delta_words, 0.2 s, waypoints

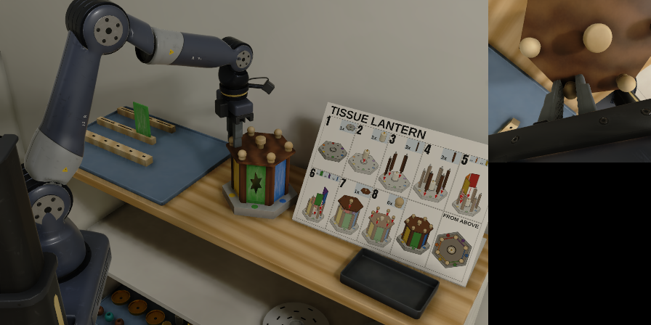R -20 676 1198, 1 100 0, 46 0 -89, 19. Base. Camera 842, 0 53 85, 100 -1 0

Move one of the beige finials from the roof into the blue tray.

R left 1 up 1 tipnear 2 tipleft 5 close 18
